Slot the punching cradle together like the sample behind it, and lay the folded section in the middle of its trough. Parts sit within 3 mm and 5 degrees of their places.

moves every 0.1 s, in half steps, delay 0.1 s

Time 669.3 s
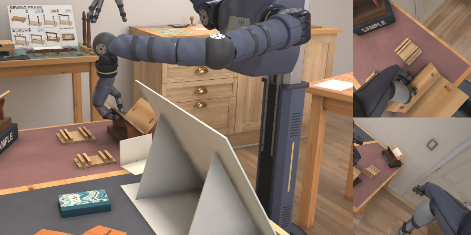C517 R440540686500600500411500454096t515488623i521606624m504606625r487607622l472604602e496490771 L459600593558576529577437511000t517459622i522442625m504446623r488447620l473445608e528548565

hold
L500498500t501490496i500505498m500504498
Lt500499500i500501500m500501500
Lt500501500i500499500m500499500r500498500l500498500
L500498500t500502500i500497500m500497500r500497500l500497500
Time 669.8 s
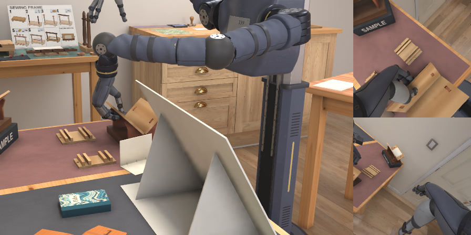C517 R440540686500600500411500454096t515488623i521606624m504606625r487607622l472604602e496490771 L458600593558576529577437510002t517460623i523441625m504445623r488447620l473445608e528548565

Lt500503500i500496500m500496500r500495500l500495500
Lt499510500i500491500m500491500r500490501l500491500
Lt499513501i499490500m500489501r500489501l500490501
Lt498511501i499495501m500491502r500489501l500489501
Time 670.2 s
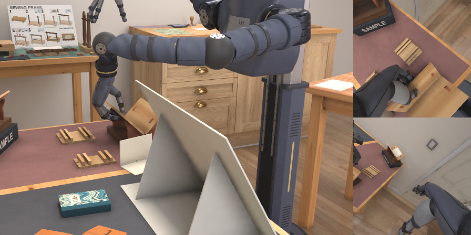C517 R440540686500600500411500454096t515488623i521606624m504606625r487607622l472604602e496490771 L458600593558576529577437510011t517464623i522436625m504440623r488442620l473440608e528548565

Lt499507501m500495502r500493501l500492500
L498498499t499501500i499502500m500500501r499498500l500497500
L489484494m500501500
L479470489t500499500
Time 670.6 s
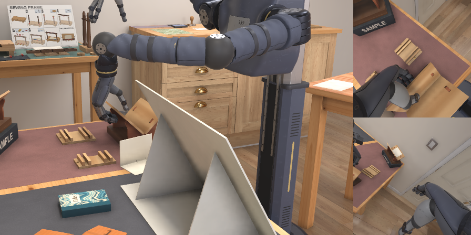C517 R440540686500600500411500454096t515488623i521606624m504606625r487607622l472604602e496490771 L458600593558576529577437510029t515475624i521431626m504431625r488431622l473429609e528548565

L474460484499498502500
L478458482497494501500
L491464479493486501500
L505470478490478502500
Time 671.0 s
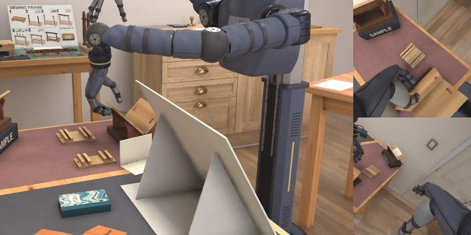C517 R440540686500600500411500454096t515488623i521606624m504606625r487607622l472604602e496490771 L453592590557577530577438512027t515474624i521432625m504432625r487432621l473429609e524543568

L515474476487470502500
L517478473485468503500
L517484473485466503500e528478467
L517492473485466503500e526484471
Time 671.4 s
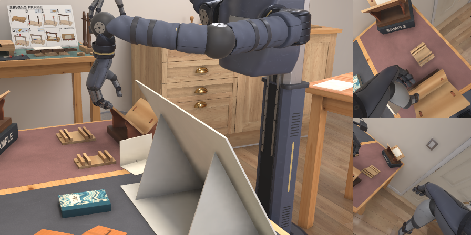C517 R440540686500600500411500454096t515488623i521606624m504606625r487607622l472604602e496490771 L455587585549580533574441533027t515474624i521432625m504432625r487432621l473429609e528540563

L517496473483466502500e524490476
L518498473484466501500e522492480
L518498473486466502500
L517500473485466503500
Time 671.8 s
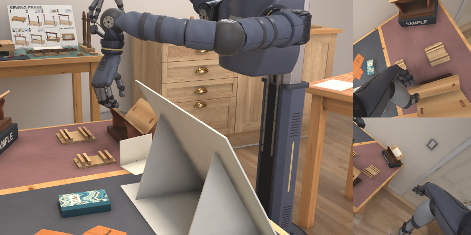C517 R440540686500600500411500454096t515488623i521606624m504606625r487607622l472604602e496490771 L458586580539585535563448557027t515474624i521432625m504432625r487432621l473429609e534537557

L516498474485466503500
L517498475485466503500
L516498474485466503500
L517500473483466502500
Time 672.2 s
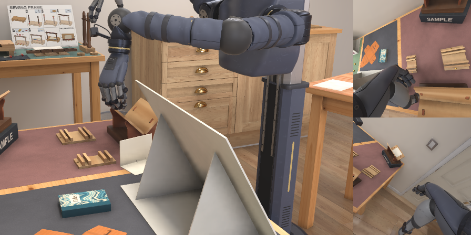C517 R440540686500600500411500454096t515488623i521606624m504606625r487607622l472604602e496490771 L461586574528590533547457577027t515474624i521432625m504432625r487432621l473429609e538536554

L517500475484468501500
L517500475486468502500
L516500474485466503500
L517500475485466503500
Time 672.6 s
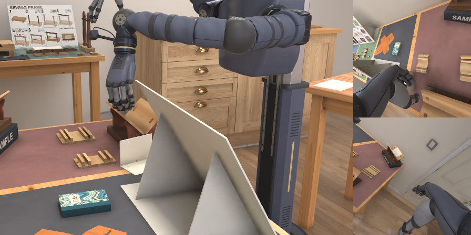C517 R440540686500600500411500454096t515488623i521606624m504606625r487607622l472604602e496490771 L465586568518594528527467591027t515474624i521432625m504432625r487432621l473429609e540535552

L517504475485466503500e501492498
L515508476485466503500
L515512476483466502500
L517518475484466501500
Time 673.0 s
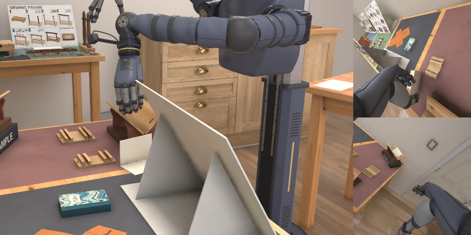C517 R440540686500600500411500454096t515488623i521606624m504606625r487607622l472604602e496489771 L468587563509597521504479598027t515474624i521432625m504432625r487432621l473429609e541534552

Re502500501 L516522477486466502500e496494503
L515524476485466503500e493488505
L515522476485466503500e495490504
L516524477486468502500e489492508
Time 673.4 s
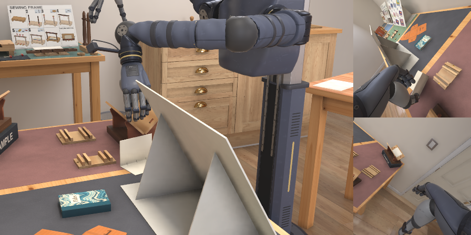C517 R440540686500600500411500454096t515488623i521606624m504606625r487607622l472604602e496490771 L471591557503599511479490597027t515474624i521432625m504432625r487432621l473429609e540534552

L514522478486472502500e492490507
L510520480487476502500e491486509
L508520489493484501500
L505522496497490501500
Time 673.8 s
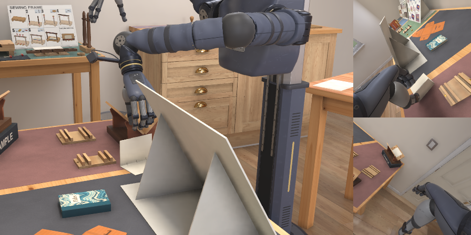C517 R440540686500600500411500454096t515488623i521606624m504606625r487607622l472604602e496489771 L473596552500600501459499591027t515474624i521432625m504432625r487432621l473429609e538532553

L501514498
hold
hold
hold
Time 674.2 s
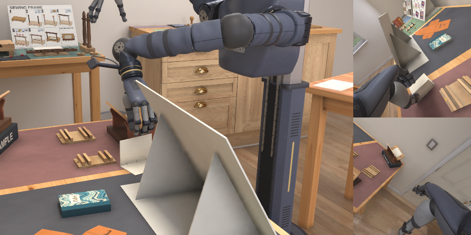C517 R440540686500600500411500454096t515488623i521606624m504606625r487607622l472604602e496490771 L474599551500600500455500589027t515474624i521432625m504432625r487432621l473429609e538533554

L500510500t500496500i500504500m500505500r500504500l500505500
L500522500498500499500
L502528501i500504500m500505500r500504500l500505500
L500526500t500497500i500504500m500505500r500504500l500505500
L500520500t500497500i500504500m500505500r500504500l500505500
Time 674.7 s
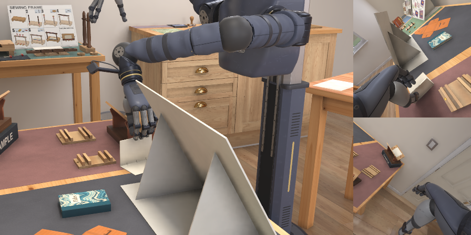C517 R440540686500600500411500454096t515488623i521606624m504606625r487607622l472604602e496490771 L474603551500600499455501589019t515470624i521436625m504437625r487436621l473434609e537535554

L500514500t500497500i500504500m500505500r500504500l500505500
L500506500t499497500i500504500m500505500r500504500l500505500
L500502500t499497500i500504500m500505500r500504500l500505500
Lt500496500i500504500m500505500r500504500l500505500
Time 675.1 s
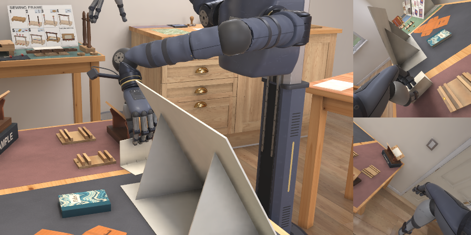C517 R440540686500600500411500454096t515488623i521606624m504606625r487607622l472604602e496490771 L474606551500600499454501589010t515467624i521440625m504443625r487441621l473441609e537537555

Lt500496500i500505500m500505500r500504500l500505500
Lt500496500i500505500r500504500
Lt500496500i500505500r500505500
Lt500499500i500503500r500504500l500501500
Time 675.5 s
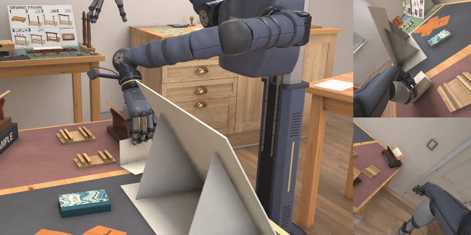C517 R440540686500600500411500454096t515488623i521606624m504606625r487607622l472604602e496490771 L474606551500600499455501589001t515463624i521446626m504449625r487446621l472447609e537537555

Lt500496499i500502499m500501499r501506500l500504500
Lt501491497i500504498m500503499
Lt501488496i500505498
Li500505498m501503499
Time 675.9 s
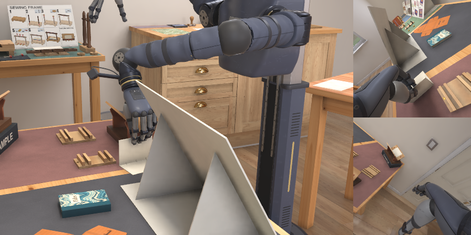C517 R440540686500600500411500454096t515488623i521606624m504606625r487607622l472604602e496490771 L474606551500600499455501589000t515462624i521447625m504449625r488452622l472450610e537537555

Li499507497m501504498
hold
hold
L500486500i500506498
L500472500502502501500
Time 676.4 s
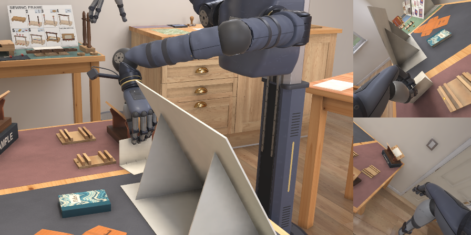C517 R440540686500600500411500454096t515488623i521606624m504606625r487607622l472604602e496490771 L474606551500600499455501589000t515461624i521448625m504450625r488452622l472451609e537537555

L501460503500504500500
L503456511497508501500
L502454522495518502500e510468494
L503452529492526503500e513462493
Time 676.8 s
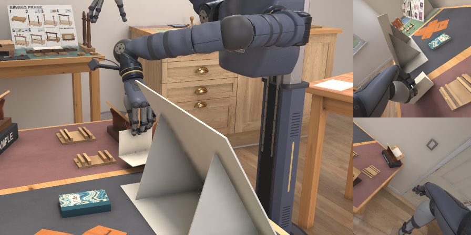C517 R440540686500600500411500454096t515488623i521606624m504606625r487607622l472604602e496490771 L474599552500600499457501590000t515461624i521447625m504450625r488452622l472451609e538533554

L504448536490532502500e511454497
L505446539488536501500e511444501
L504444540488538501500e512442504
L506446541490538502500
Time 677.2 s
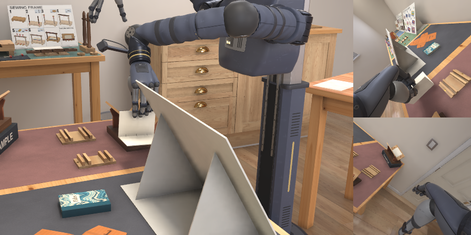C517 R440540686500600500411500454096t515488623i521606624m504606625r487607622l472604602e496489771 L475588559497600492479507597000t515461624i521447625m504450625r488452622l472451609e540523553

L506452541490536502500
L504462540490536502500
L504476540489536503500
L504486540489536503500
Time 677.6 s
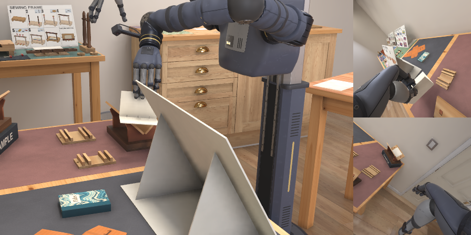C517 R440540686500600500411500454096t515488623i521606624m504606625r487607622l472604602e496490771 L476578567493599486506515599000t515461624i521447625m504450625r488452622l472451609e543515553

L506494539488536501500e507484499
L505498539490538502500e506484501
L504500540489538503500
L506502539489536503500
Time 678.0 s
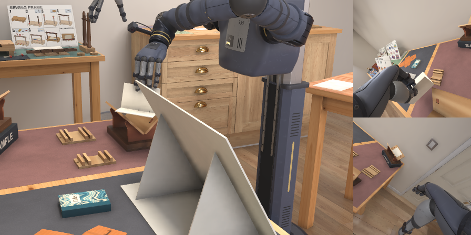C517 R440540686500600500411500454096t515488623i521606624m504606625r487607622l472604602e496489771 L476576576486597480532523592000t515461624i521447625m504450625r488452622l472451609e545512553

L506502539490536502500
L505502539490536502500
L505502539489538503500
L506506539489538503500
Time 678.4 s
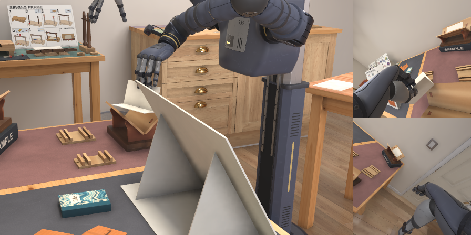C517 R440540686500600500411500454096t515488623i521606624m504606625r487607622l472604602e496489771 L477576584479595477555531578000t515461624i521447625m504450625r488452622l472451609e545511553

L506510539489536503500
L505512539490536502500
L505514539490538502500
L506516537489536503500r500502499
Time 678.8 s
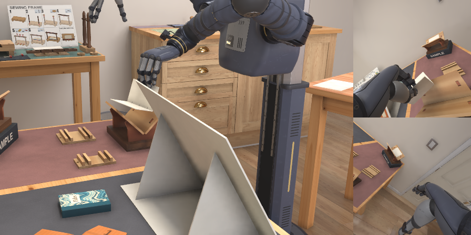C517 R440540686500600500411500454096t515488623i521606624m504606625r487607622l472604602e496489771 L478578593470593477573538557000t515461624i521447625m504450625r488452622l472451609e546512552

L506516537489536503500
L506516537490536502500
L504518531490530502500e497504501
L504522522493522501500e494506503
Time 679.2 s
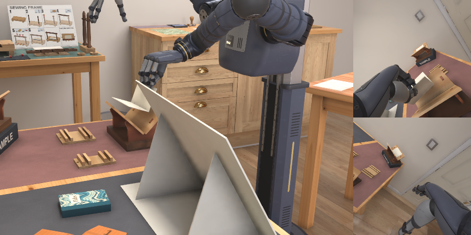C517 R440540686500600500411500454096t515488623i521606624m504606625r487607622l472604602e496489771 L479581601462590479584543532000t515461624i521447625m504450625r488453621l472451609e546514552

L502528514497512501500e490514502
L502532505500506500500
L500522500
hold
